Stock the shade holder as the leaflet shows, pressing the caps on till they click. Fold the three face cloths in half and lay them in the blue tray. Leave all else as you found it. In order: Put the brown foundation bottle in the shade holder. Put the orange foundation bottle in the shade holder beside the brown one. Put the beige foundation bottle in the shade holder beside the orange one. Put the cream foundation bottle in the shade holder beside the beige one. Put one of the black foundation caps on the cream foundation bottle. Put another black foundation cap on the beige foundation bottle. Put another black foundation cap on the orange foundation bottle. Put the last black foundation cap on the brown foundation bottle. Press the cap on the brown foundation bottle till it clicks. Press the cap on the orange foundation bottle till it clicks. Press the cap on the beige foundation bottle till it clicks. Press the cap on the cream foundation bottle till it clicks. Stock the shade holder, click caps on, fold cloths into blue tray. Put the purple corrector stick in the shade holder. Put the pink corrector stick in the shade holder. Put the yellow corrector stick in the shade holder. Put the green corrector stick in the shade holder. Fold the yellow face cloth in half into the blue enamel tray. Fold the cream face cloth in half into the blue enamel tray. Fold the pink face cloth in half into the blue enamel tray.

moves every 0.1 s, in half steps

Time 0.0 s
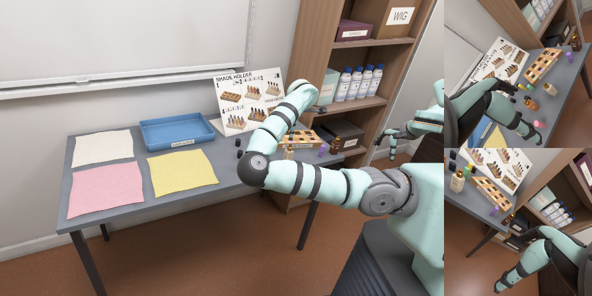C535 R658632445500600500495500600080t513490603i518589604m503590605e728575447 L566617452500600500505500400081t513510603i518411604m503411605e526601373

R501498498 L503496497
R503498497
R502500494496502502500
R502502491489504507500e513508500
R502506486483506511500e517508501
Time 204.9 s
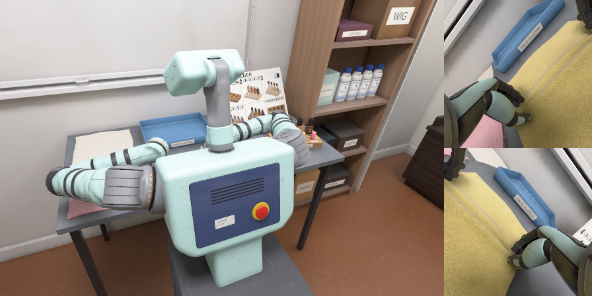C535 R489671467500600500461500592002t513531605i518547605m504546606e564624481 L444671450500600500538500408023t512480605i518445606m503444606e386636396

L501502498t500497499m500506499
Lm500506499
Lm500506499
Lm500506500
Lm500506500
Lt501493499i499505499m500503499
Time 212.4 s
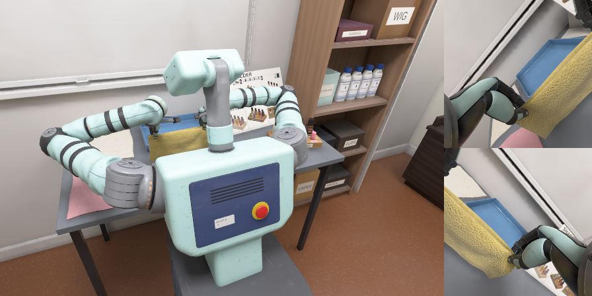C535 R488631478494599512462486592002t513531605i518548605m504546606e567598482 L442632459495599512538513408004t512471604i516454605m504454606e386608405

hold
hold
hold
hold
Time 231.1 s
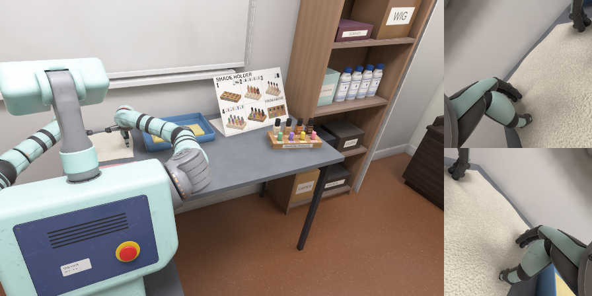C535 R396671506500600500462500592059t513503604i518575605m503575605e471628449 L350671489500600501538501407037t513482604i518434606m504431604e339631394

Lt500496499i500507499m500508500
Lt499500500
L501498496m500505500
L501498496498500499500t499501500i500502500
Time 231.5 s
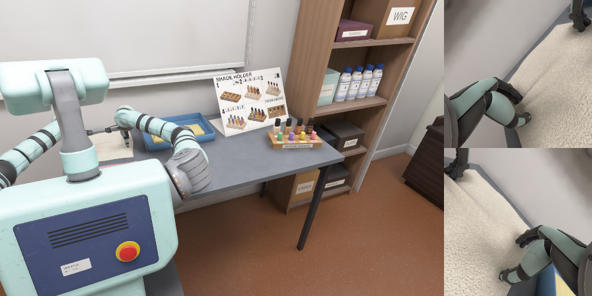C535 R396671506500600500462500592059t513503604i518575605m503575605e471628449 L350671489500600501538501407028t513479604i518439605m504439605e339631394

Rt499500501 Lt500502500
Rt499506500i500495500m500496500 Lt500498500i500504500m500503500
R503498497m500495500 Lt500491498i500508498m500505499
Rt500504500i500495500m500495500 Lt501484496i499513497m500508498
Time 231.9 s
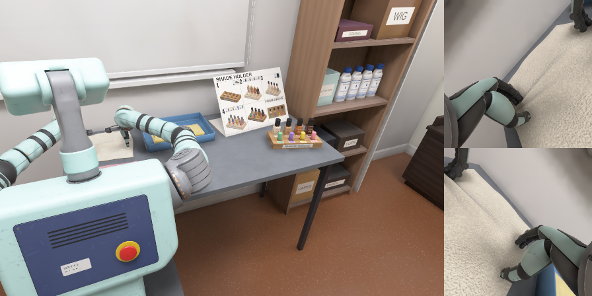C535 R396671506500600500462500592052t512507604i518572605m504573605e471628449 L350671489500600500538500407019t513475603i518444604m504442604e339631395

R500498497t500505500i500495500m500495500 Lt501484495i499512497m500508498
R500498497t500505500i500495500m500495500 Lt501488497i500509498m500507499
Ri500495500m500495500 Li500507498
Rt500505500i500495500m500495500 Lt501492497i500508498m500505499
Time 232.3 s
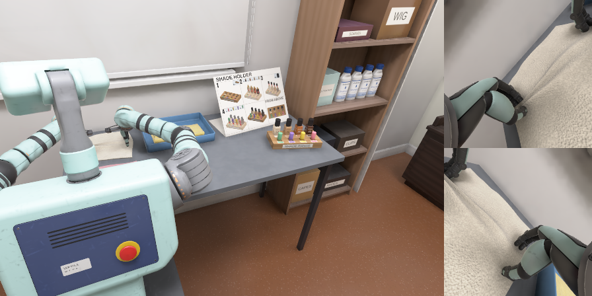C535 R395671506500600500462500592045t512510604i518568605m504569605e471628449 L350671489500600500538500407006t514467601i517449604m504448604e339631394

Ri500495500m500495500 Lt501491497i500509498m500505499
Rt500504500i500495500m500495500 Lt501490497m500506499
Rt500504500i500495500m500495500 Li499510497
Rt500504500i500495500m500495500 Lt501488495i499511496m500506498
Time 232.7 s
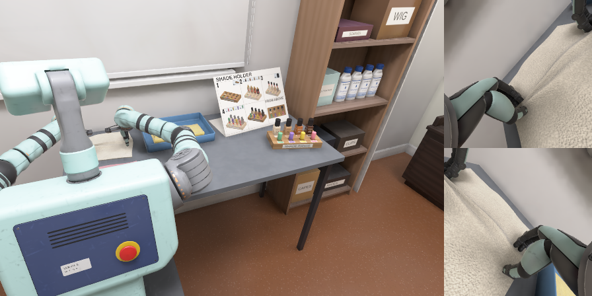C535 R395671506500600500462500592038t513513605i518564605m504564606e471628449 L350671489500600500538500407005t514467602i518450604m504450604e339631395

Rt500505500i500494500m500495500 Lm500507498
Rt500505500i500494500m500494500
Rt500505500i500494500m500494500 Li500511496
Rt500505500i500493500m500494500 Lt501487495i500512496
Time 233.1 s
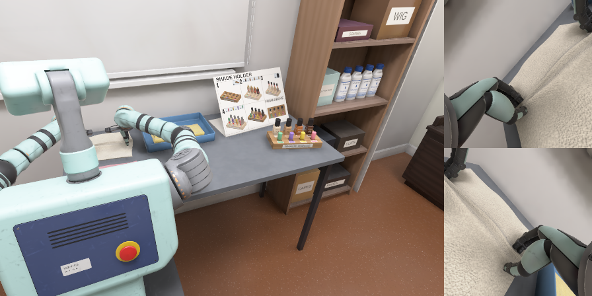C535 R395671506500600500462500592028t513517605i518558606m504559606e471628449 L350671489500600500538500407004t514467602i518450604m504450605e339631395

Rt500505500i500493500m500494500
Rt500506499i500492499m500493499 Lm500507497
Rt500506499i499491499m500493499 Lt501486495
Rt500506499i499492499m500494499
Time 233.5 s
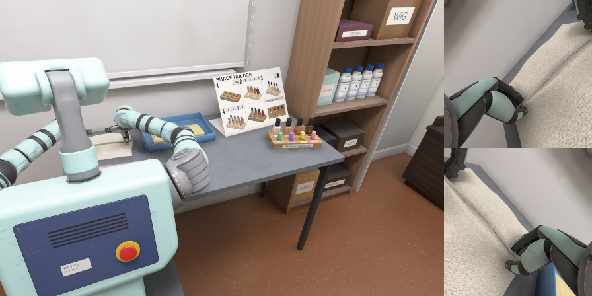C535 R395671506500600500462500592016t513522604i518550606m504551605e471628449 L350671489500600500538500407004t514467603i518450605m504451605e339631395

Rt500505500i500494500m500495500
Ri500494500m500495500 Li499512495
Rt500505500i500493499m500494499
Rt500507499i500492498m500493499 Lm500507497
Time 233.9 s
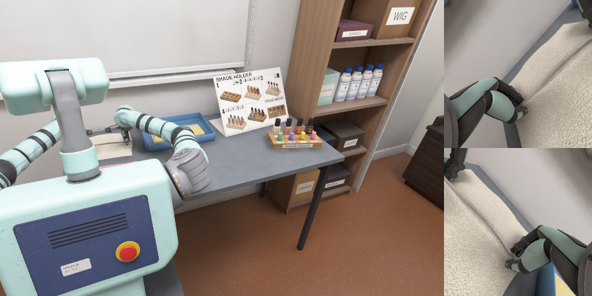C535 R395670506500600500462500592011t513523605i518546606m504548606e471628449 L350671489500600500538500407004t514467603i518450605m504451605e339631395

Rt500504500i500497499m500493499 Lt501486494
Rt500503499m500493499
Rt501510498i499493498m500496498
R503502497t501518495i498487496m500493496
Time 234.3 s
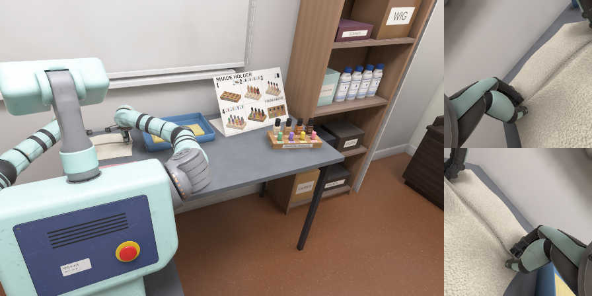C535 R395670506500600500462500592008t513524605i518545606m503546607e471628449 L350671489500600500538500407004t514467603i518450605m504451605e339631395

Rt502525492i498483493m500491495
Rt502524492
Ri499483493m501491495
Rm502491495
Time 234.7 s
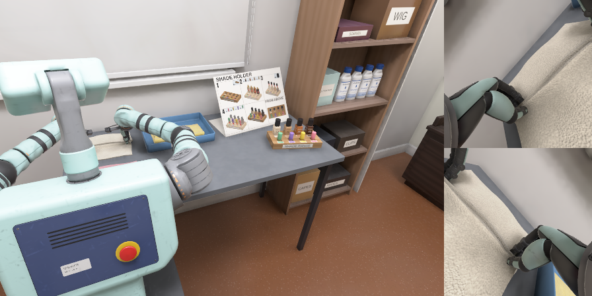C535 R395670506500600500462500592004t513528605i518544606m503545606e471628449 L350671489500600500538500407004t514467603i518450605m504451605e339631395

Ri498482492m502490495
Rt502522491
hold
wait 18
R501498496 L500494497
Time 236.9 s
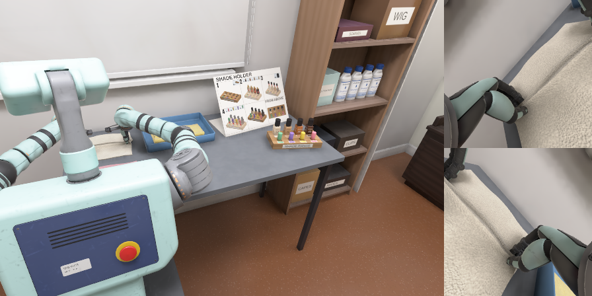C535 R396670506500600500462500592003t513528605i518544606m505545606e471628449 L350671489500600500538500407004t514467603i518450605m503451605e339631395

R501492496 L500488497
R503488497 L501482496
R503482497 L503478497
R501476496 L503476497
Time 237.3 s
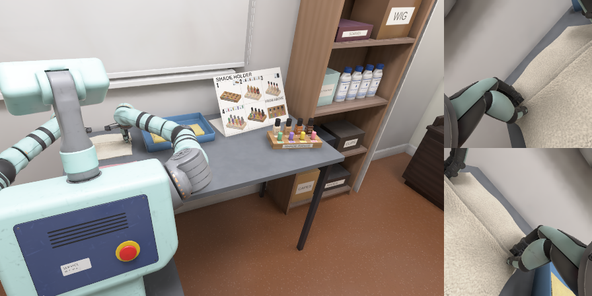C535 R396668506500600500462500592003t513528605i518544606m505544606e471627449 L350667489500600500538500407004t514467603i518450605m503451605e339630395

R503474497 L501474496
R501476498 L501474496
R500478497 L500476497500498500500
R501480498500502500500 L501480498
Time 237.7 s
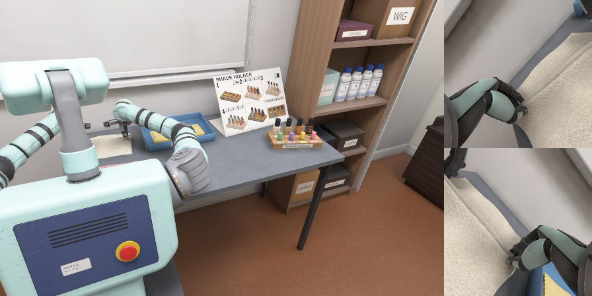C535 R395663506500600500462500592003t513528605i518544606m505544606e471625450 L350663489500600500538500408004t514467603i518450605m503451605e339628395

R501482498 L503484497
L501488496
hold
hold
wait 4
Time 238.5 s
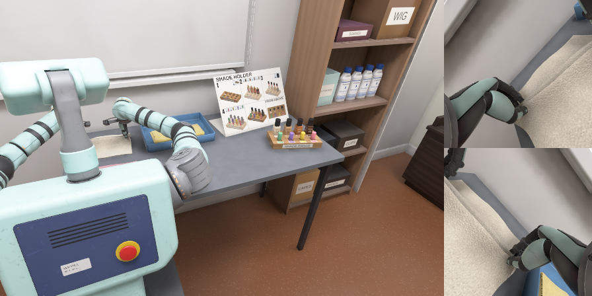C535 R395662506500600500463500593003t513528605i518544606m505544606e471624450 L350661489500600500538500408004t514467603i518450605m503451605e338627395

R503484497 L500484497502500501500
R503470497502500501500 L500472497504500501500
R501460498503498503500 L501462496504500501500
R501454498504498501500e499478504 L501456496503500503500e496478505
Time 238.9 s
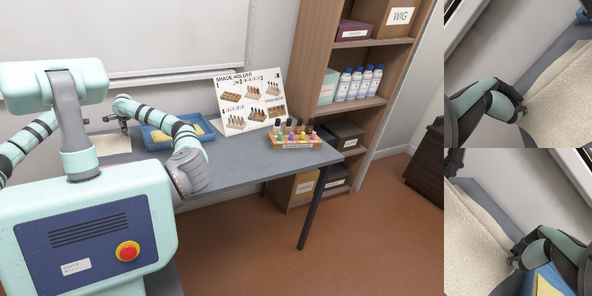C535 R395657506499600501462499592003t513528605i518544606m505544606e472622451 L350656489499600502538502408004t514467603i518450605m503451605e338626395

R503450497506500502500e500474506 L503450497504500501500
R501444498506500502500 L500446497506500502500
R500440500506500502500 L500444497507500504500
R500440500509500505500 L503442497509500505500
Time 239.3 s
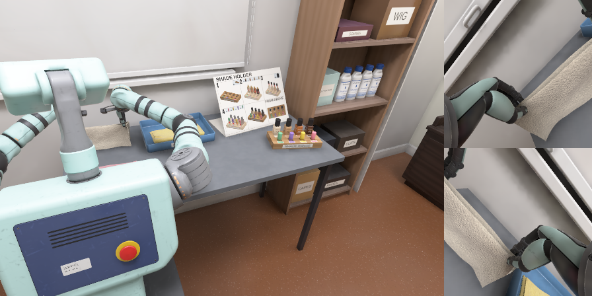C535 R395645507498600505462494592003t513528604i518544606m505544606e473617452 L350645489497600506538507408004t514467603i518450605m503451605e336621395

R501444498516500506500 L500444497516500506500
R501448498522500508500 L500448497522500508500
R500456500522500508500 L501456498522500508500
R499464502519500508500 L501464498519500508500
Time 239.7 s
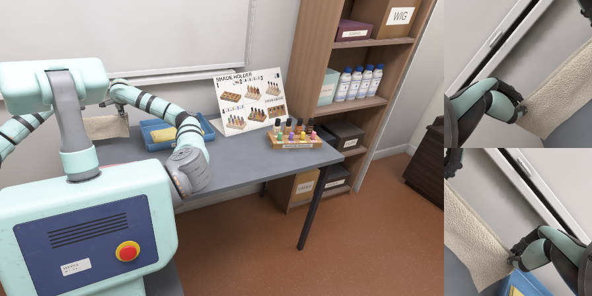C535 R395634507492598519463479590003t513529604i518544606m505544606e476614452 L350634489492598520537522410003t514466602i518450605m503451605e333619394

R499470502516500509500t502521492 L498472499515500507500i499513495
R500476500515498507500 L500476500513500506500
R503482500512500505500 L501480498512500505500
R501486498509500502500 L500486497509500502500
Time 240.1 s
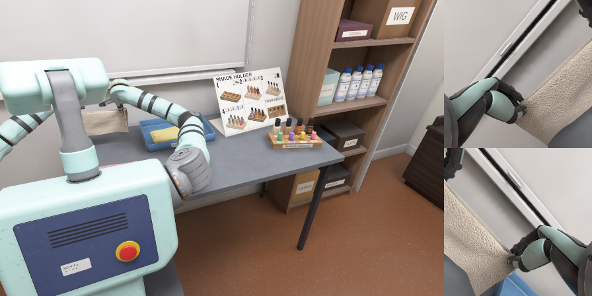C535 R395629509487595530464467587003t513529604i518544606m505544606e478614453 L349629490487594530536533413003t514466602i518450605m503450605e331619393

R500490497 L500490497504500501500
hold
hold
hold
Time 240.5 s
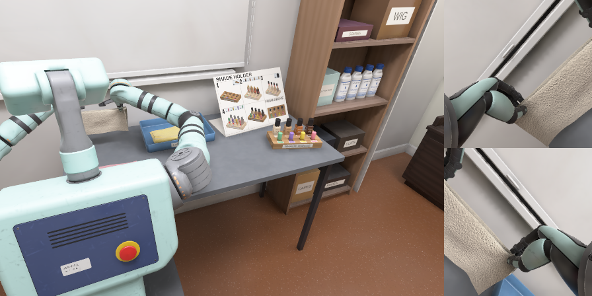C535 R395628509487594532464466587002t513529604i518544606m505544606e478614453 L349629490487594532536535413003t514466602i518450605m503450605e331619392

hold
hold
hold
hold
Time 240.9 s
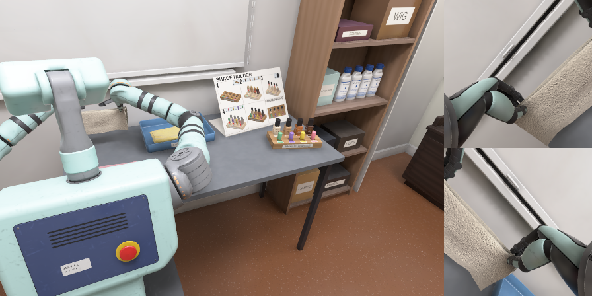C535 R395628509487594532464466587002t513529604i518544606m505544606e478614453 L349629490487594532536535413003t514466602i518450605m503450605e331619392

hold
hold
hold
B500497500
